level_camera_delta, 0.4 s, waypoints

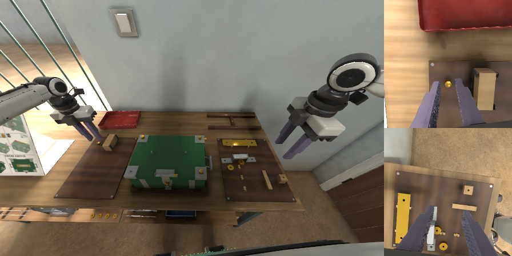R 318 365 258, 0 100 0, -3 0 -100, 52. L -461 465 391, 0 100 1, 99 0 15, 28. Base. Head -6 46. Camera 1317, 0 72 70, 100 0 0

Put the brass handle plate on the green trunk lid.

R500500500 L501525498499500500500 B500500500
